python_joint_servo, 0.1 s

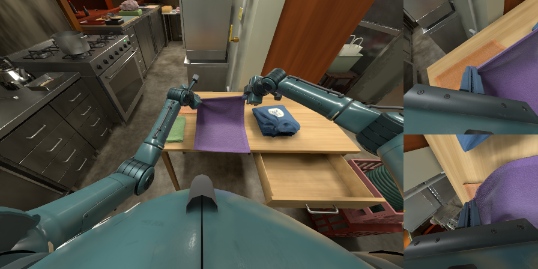R joints 73 39 -77 77 57 -51 -42, 684 -212 972, 66 16 -74, -75 14 -64, 3. L joints 42 -7 -18 68 9 -51 145, 707 25 956, 79 -31 -53, -58 -67 -47, 3. Torso joints 425. Base. Head 0 49. Camera 107 0 1350, 66 0 -75, 0 -100 0
right.servo_j([1.281, 0.676, -1.337, 1.342, 0.995, -0.898, -0.728])
right.gripper.move(0.003)
left.servo_j([0.735, -0.114, -0.313, 1.181, 0.161, -0.896, 2.531])
left.gripper.move(0.003)
torso.move(0.425)
base.move(0.000, 0.000, 0.000)
head.move(0.001, 0.851)

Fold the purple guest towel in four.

right.servo_j([1.283, 0.679, -1.336, 1.342, 0.991, -0.897, -0.726])
left.servo_j([0.736, -0.113, -0.314, 1.181, 0.159, -0.900, 2.530])
left.gripper.move(0.000)
head.move(0.002, 0.851)
